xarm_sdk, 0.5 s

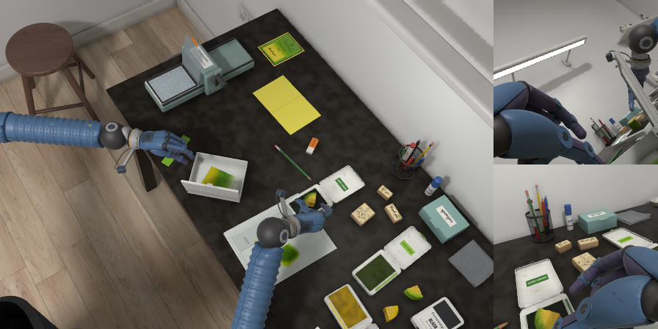R 1054 -75 86, 52 53 -67, 72 -70 0, 39, tips 15 3 143, 15 79 142, 6 35 81, -9 32 71. L 814 250 105, 60 -58 -56, -40 39 -83, 15, tips 16 -19 145, 15 -65 143, 6 -34 78, -9 -31 70. Camera 471 -495 1568, 29 38 -88, 83 -55 4
right.set_servo_cartesian([1054.0, -74.9, 85.6, 179.9, -48.3, 45.9])
right.set_gripper_position(282)
right.move_thumb(15.1, 3.3, 143.2)
right.move_index(15.1, 79.0, 142.2)
right.move_middle(6.1, 34.7, 80.5)
right.move_ring(-9.0, 31.6, 70.8)
left.set_servo_cartesian([814.0, 250.0, 105.1, -123.8, 0.3, -134.2])
left.set_gripper_position(113)
left.move_thumb(16.2, -19.3, 144.8)
left.move_index(14.8, -65.3, 142.6)
left.move_middle(6.0, -34.2, 77.8)
left.move_ring(-8.6, -31.3, 70.3)

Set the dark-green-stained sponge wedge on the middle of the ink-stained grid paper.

right.set_servo_cartesian([1054.0, -74.7, 85.5, 179.9, -48.3, 45.9])
right.set_gripper_position(278)
right.move_thumb(14.8, 3.2, 143.0)
right.move_index(15.0, 79.2, 142.3)
right.move_middle(6.2, 34.4, 80.9)
right.move_ring(-8.5, 31.4, 70.9)
left.set_servo_cartesian([788.6, 275.1, 153.0, -123.8, 0.3, -134.3])
left.set_gripper_position(164)
left.move_thumb(15.3, -14.2, 144.7)
left.move_index(15.3, -68.7, 142.5)
left.move_middle(6.0, -34.5, 80.4)
left.move_ring(-8.6, -32.2, 69.9)
